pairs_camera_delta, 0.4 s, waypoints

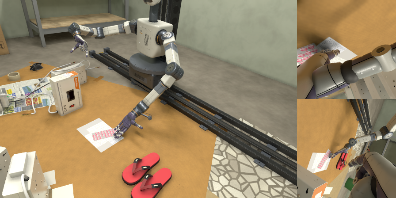R -524 -343 1501, -19 90 -40, 95 27 13, 72, tips 15 -12 123, 15 105 124, 6 44 74, -10 40 66, -22 39 59. L -186 175 1257, -63 13 -77, 33 -84 -42, 96, tips 123 -4 33, 24 -136 105, 2 -154 101, -18 -145 97, -39 -123 85. Base. Camera 962, 7 -83 -55

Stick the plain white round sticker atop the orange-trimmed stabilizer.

R: position x=+0 y=+0 z=+0 rotation rx=+0.1 ry=+0.0 rz=+0.0 grip=-1 thumb thumb_x=+0 thumb_y=+0 thumb_z=+0 middle middle_x=+0 middle_y=+0 middle_z=+0 ring ring_x=+0 ring_y=+0 ring_z=+0 little little_x=+0 little_y=+0 little_z=+0 | L: position x=+1 y=-1 z=+2 rotation rx=+0.3 ry=-0.2 rz=+0.3 thumb thumb_x=+0 thumb_y=+0 thumb_z=+0 index index_x=+0 index_y=-1 index_z=-1 middle middle_x=+4 middle_y=+2 middle_z=+3 ring ring_x=+0 ring_y=+0 ring_z=+0 little little_x=+0 little_y=+0 little_z=+0 | base forward=+0 left=+0 turn_left=+0.0
